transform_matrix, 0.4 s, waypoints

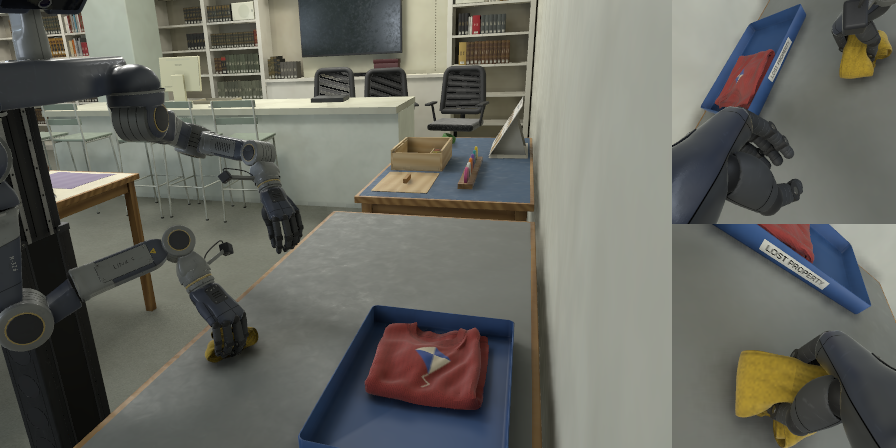R 378 8 21, -1 0 -100, 95 -31 -1, 12, tips 15 32 125, 21 59 125, 4 58 125, -13 53 122, -27 54 109. L 372 273 142, 0 -1 -100, -74 67 0, 24, tips 15 -27 125, 21 -66 126, 4 -66 125, -13 -67 122, -28 -69 109. Base. Camera 912 -809 599, -32 89 -32, 95 32 -5
right matrix: 0.315 0.949 -0.014 0.378 0.949 -0.315 -0.002 0.008 -0.006 -0.012 -1.000 0.021; gripper: 0.012; thumb: 0.015 0.032 0.125; index: 0.021 0.059 0.125; middle: 0.004 0.058 0.125; ring: -0.013 0.053 0.122; little: -0.027 0.054 0.109
left matrix: -0.673 -0.739 0.000 0.372 -0.739 0.673 -0.005 0.273 0.004 -0.004 -1.000 0.142; gripper: 0.024; thumb: 0.015 -0.027 0.125; index: 0.021 -0.066 0.126; middle: 0.004 -0.066 0.125; ring: -0.013 -0.067 0.122; little: -0.028 -0.069 0.109
base: 0.000 0.000 0.000

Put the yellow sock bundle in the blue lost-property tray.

right matrix: 0.307 0.952 -0.004 0.384 0.952 -0.307 0.000 0.005 -0.001 -0.004 -1.000 0.048; gripper: 0.010; thumb: 0.015 0.033 0.124; index: 0.021 0.057 0.125; little: -0.027 0.055 0.109
left gripper: 0.023; thumb: 0.015 -0.027 0.124; index: 0.021 -0.067 0.125
